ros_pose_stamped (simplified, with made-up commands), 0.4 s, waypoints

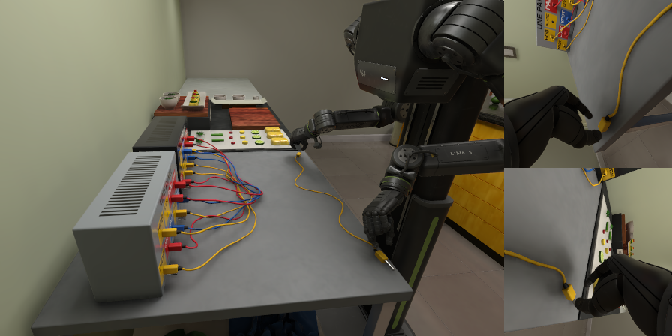R 216 -303 41, -26 -51 -82, 89 -46 0, 11, tips 13 23 104, 13 56 105, 5 36 62, -8 34 55, -18 33 50. L 178 277 40, -8 56 -82, -99 -15 -1, 12, tips 13 -22 105, 13 -56 105, 5 -36 62, -8 -34 56, -18 -32 50. Base. Camera 542 731 460, -11 -89 -44, -99 11 2
right_pose: {position: {x: 0.2155, y: -0.3026, z: 0.0409}, orientation: {x: 0.816, y: 0.494, z: -0.256, w: 0.157}}
right_gripper: {position: 0.0111}
right_thumb: {thumb_x: 0.0128, thumb_y: 0.0226, thumb_z: 0.1043}
right_index: {index_x: 0.0126, index_y: 0.0563, index_z: 0.1053}
right_middle: {middle_x: 0.0053, middle_y: 0.0363, middle_z: 0.0624}
right_ring: {ring_x: -0.0082, ring_y: 0.0339, ring_z: 0.0551}
right_little: {little_x: -0.0177, little_y: 0.0326, little_z: 0.0499}
left_pose: {position: {x: 0.1780, y: 0.2769, z: 0.0398}, orientation: {x: -0.726, y: 0.620, z: 0.222, w: 0.196}}
left_gripper: {position: 0.0119}
left_thumb: {thumb_x: 0.0127, thumb_y: -0.0220, thumb_z: 0.1048}
left_index: {index_x: 0.0128, index_y: -0.0564, index_z: 0.1054}
left_middle: {middle_x: 0.0054, middle_y: -0.0365, middle_z: 0.0622}
left_ring: {ring_x: -0.0082, ring_y: -0.0339, ring_z: 0.0556}
left_little: {little_x: -0.0182, little_y: -0.0322, little_z: 0.0496}
base: {forward: 0.0000, left: 0.0000, turn_left: 0.000}

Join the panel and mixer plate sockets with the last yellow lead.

right_pose: {position: {x: 0.2168, y: -0.3011, z: 0.0137}, orientation: {x: 0.818, y: 0.490, z: -0.256, w: 0.156}}
right_gripper: {position: 0.0109}
right_thumb: {thumb_x: 0.0130, thumb_y: 0.0228, thumb_z: 0.1042}
right_index: {index_x: 0.0128, index_y: 0.0563, index_z: 0.1053}
right_middle: {middle_x: 0.0053, middle_y: 0.0362, middle_z: 0.0619}
right_ring: {ring_x: -0.0083, ring_y: 0.0341, ring_z: 0.0548}
right_little: {little_x: -0.0171, little_y: 0.0327, little_z: 0.0491}
left_pose: {position: {x: 0.1809, y: 0.2830, z: 0.0136}, orientation: {x: -0.722, y: 0.623, z: 0.227, w: 0.197}}
left_gripper: {position: 0.0121}
left_thumb: {thumb_x: 0.0127, thumb_y: -0.0222, thumb_z: 0.1049}
left_index: {index_x: 0.0126, index_y: -0.0567, index_z: 0.1052}
left_middle: {middle_x: 0.0054, middle_y: -0.0367, middle_z: 0.0616}
left_ring: {ring_x: -0.0083, ring_y: -0.0339, ring_z: 0.0557}
left_little: {little_x: -0.0181, little_y: -0.0323, little_z: 0.0497}
